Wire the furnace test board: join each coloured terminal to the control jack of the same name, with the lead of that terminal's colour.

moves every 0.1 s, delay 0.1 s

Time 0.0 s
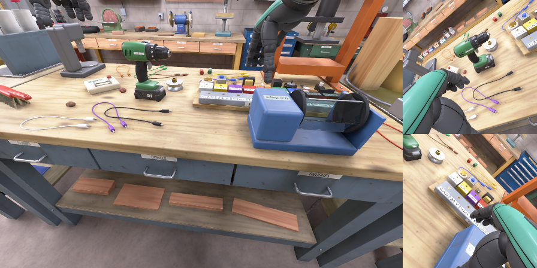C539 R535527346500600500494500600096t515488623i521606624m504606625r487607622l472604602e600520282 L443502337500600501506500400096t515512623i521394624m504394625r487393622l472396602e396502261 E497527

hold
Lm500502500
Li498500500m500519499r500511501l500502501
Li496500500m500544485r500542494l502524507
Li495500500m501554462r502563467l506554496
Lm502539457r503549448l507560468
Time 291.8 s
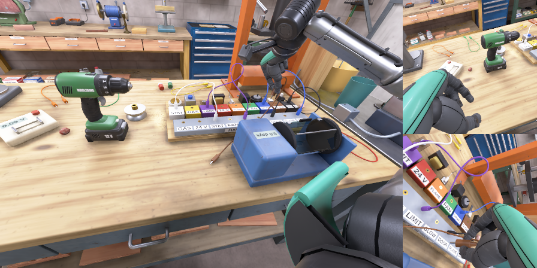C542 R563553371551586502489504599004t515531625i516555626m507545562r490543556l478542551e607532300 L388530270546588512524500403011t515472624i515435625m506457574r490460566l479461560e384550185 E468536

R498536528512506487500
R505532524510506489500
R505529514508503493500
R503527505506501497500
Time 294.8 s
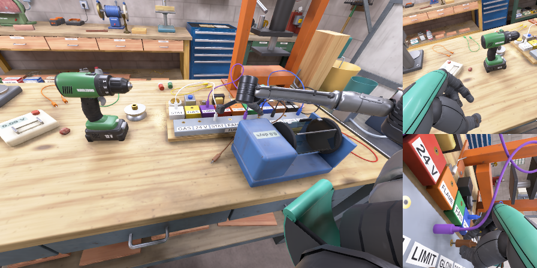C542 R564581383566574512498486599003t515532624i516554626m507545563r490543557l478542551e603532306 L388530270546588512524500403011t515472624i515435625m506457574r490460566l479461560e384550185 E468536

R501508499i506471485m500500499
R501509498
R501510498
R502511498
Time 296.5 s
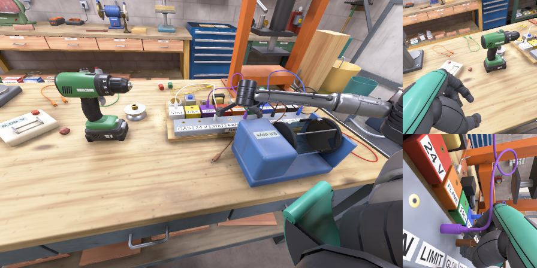C542 R564583383566574512498486599003t514532625i517555627m507545562r490543556l478542551e603533306 L388530270546588512524500403011t515472624i515435625m506457574r490460566l479461560e384550185 E468536

R500498500i499501500
R496490500t501499500i500502500
R491481500t500499499i500502499
R487474499500499501500t500496499i499507499m500500502r500499501l500499501
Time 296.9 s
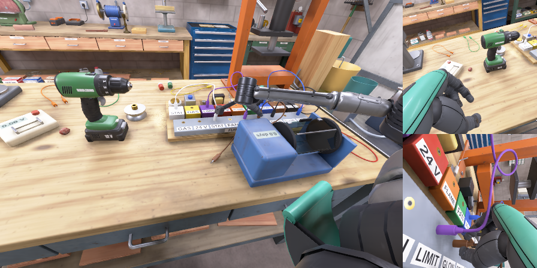C542 R562579383566574512498486599006t515530625i516557626m507545562r490543556l478542551e602532306 L388530270546588512524500403011t515472624i515435625m506457574r490460566l479461560e384550185 E468536

R487469497499498502500t500495499i499509499r500499502l500500503
R488461493497494505500t500498500i499507500m500499507r500498506l500499503
R488456487496490509500t501501501i500503500m500497506r500499504l501498506
R486460480495488511500t500502501m500499506l501499503
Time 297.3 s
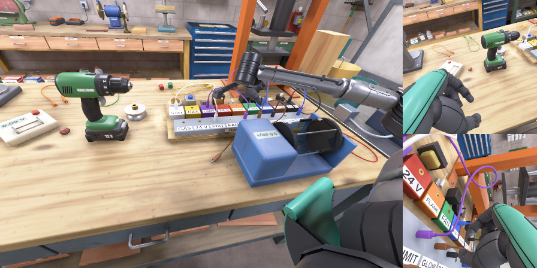C542 R556563380559579515490489599013t515527624i515566626m507543569r490541561l478540555e604531304 L388530270546588512524500403011t515472624i515435625m506457574r490460566l479461560e384550185 E468536

R482469474494487512500t500502500i500499500m499500505r500498503l500500503
R477479468493487512500r500498503l500500502
R472488464492487512500r500499503
R469495461491487512500m500500501
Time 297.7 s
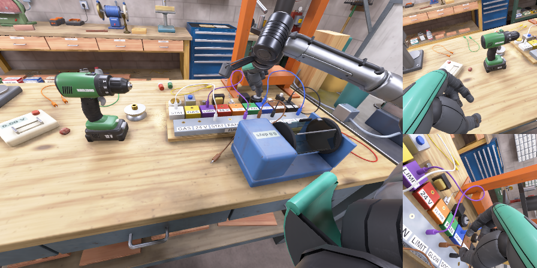C541 R548554369544588517474494596011t515529624i515565626m506543573r490539564l478540558e607532300 L388530270546588512524500403011t515472624i515435625m506457574r490460566l479461560e384550185 E468536

R469500460491487511500r500501501l501500501
R470506462490487511500r500501501
R472513465489488511500r500501501l501499501
R476523470488488511500
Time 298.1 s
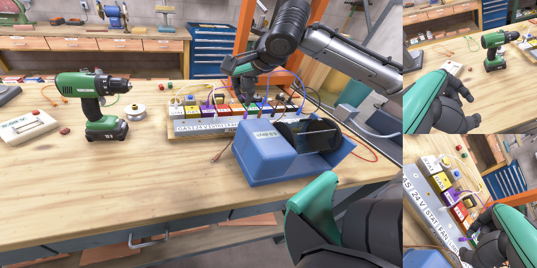C541 R532556350524597510454502589010t515529624i515565626m506543574r490540565l479540559e610533297 L388530270546588512524500403011t515472624i515435625m506457574r490460566l479461560e384550185 E468536

R480533475488488510500e507512488
R486542481488488509500e508516487 Le500501501
R490545487489489508500
R493538491491492506500
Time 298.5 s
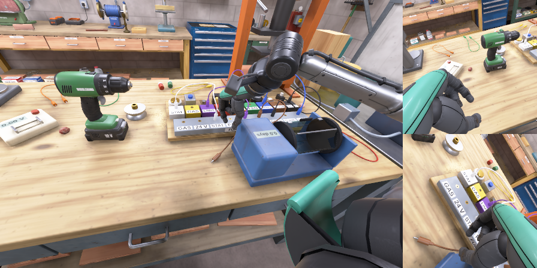C542 R525572341510599497438509578010t515529624i515565626m506543574r490540566l479539560e613538292 L388530270546588512524500403011t515472624i515435625m506457574r490460566l479461560e384550185 E468536

R496529493493495504500
R498515497
R500505500499499501500
R500500500
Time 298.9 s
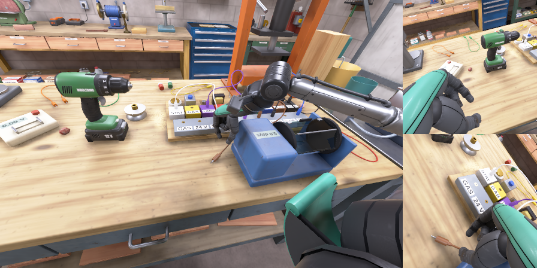C542 R524580339507599491434511574010t515529624i515565626m506543574r490540566l479539560e614539290 L388530270546588512524500403011t515472624i515435625m506457574r490460566l479461560e384550186 E468536

hold
R500501499
R498508497
R495516494
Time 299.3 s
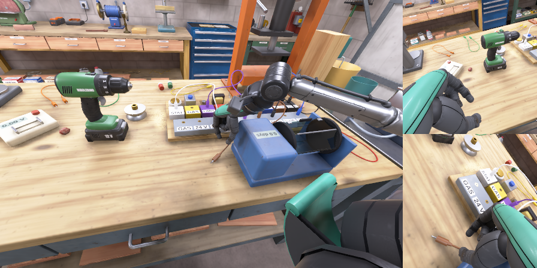C542 R523582338507599491434511574010t515529624i515565626m506543574r490540566l479539560e614539290 L388530270546588512524500403011t515472624i515435625m506457574r490460566l479461560e384550186 E468536

R493523492
R492526491
R494524493
R496518495
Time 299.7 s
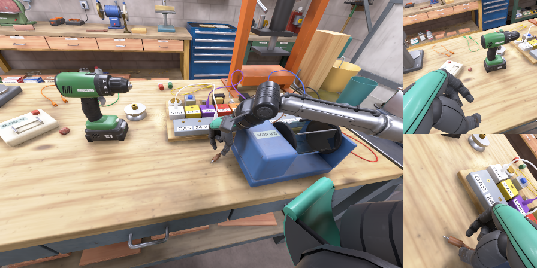C542 R520592335507599491434511574010t515529624i515565626m506543574r490540566l479539560e613539291 L388530270546588512524500403011t515472624i515435625m506457574r490460566l479461560e384550186 E468536

R498512497
R499508498
R500504500
R500501500
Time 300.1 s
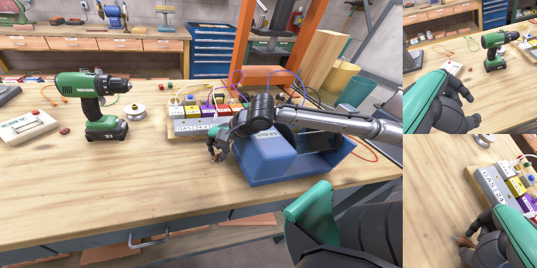C542 R520596334507599491434511574010t515529624i515565626m506543574r490540566l479539560e613539291 L388530270546588512524500403011t515472624i515435625m506457574r490460566l479461560e384550186 E468536

hold
Rt500502500i500496500
Rt500504500i500494500
Rt500504500i501494500
Rt500504500i501494500
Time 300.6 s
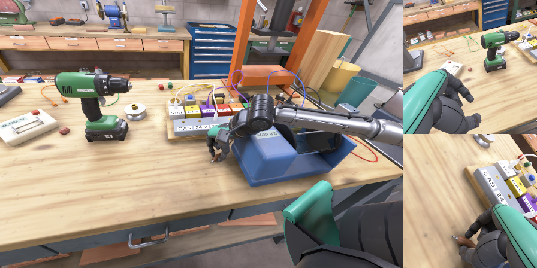C542 R520596334507599491434511574005t515531624i515561626m506543574r490540566l479539560e613539291 L388530270546588512524500403011t515472624i515435625m506457574r490460566l479461560e384550186 E468536

Rt500504500i501494500
Rt500502500i500496499
Rt501506498i501493497m500500499r500500499l500500499
Rt501511496i502489495m500500497r500500497l500500497
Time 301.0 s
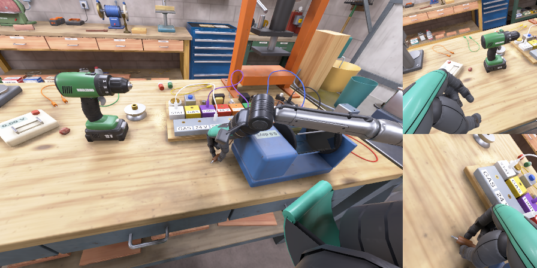C542 R520596334507599491434511574003t515532625i516557626m506543574r490540566l479539560e613539291 L388530270546588512524500403011t515472624i515435625m506457574r490460566l479461560e384550186 E468536

R500499500t501512496l501500497
R498495498t501513496i502489496m500500497r500500497
R497491497m500500497r500500497l501500497
R496489496m500500497
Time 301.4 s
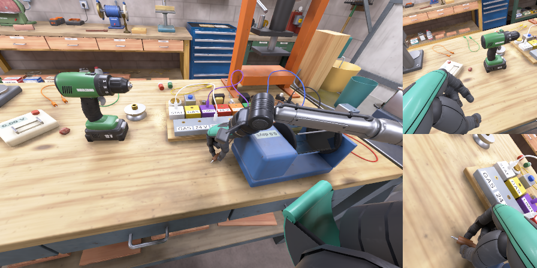C542 R519594334507599491434511575002t515533624i517557625m506543570r490540562l479539556e613538292 L388530270546588512524500403011t515472624i515435625m506457574r490460566l479461560e384550186 E468536

R496489496m500500497r500500497l500500498
R496489496m500500497r500501497l500500498
R496490497
R498494498m500500497r500501498l500501498
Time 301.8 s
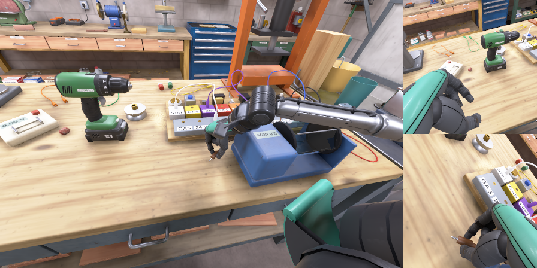C542 R518590332507599491434511574002t515533624i517557625m506544566r490540559l479539553e612538292 L388530270546588512524500403011t515472624i515435625m506457574r490460566l479461560e384550186 E468536

R499497499
hold
Rt502512497m500501498r499501499l500501499
hold
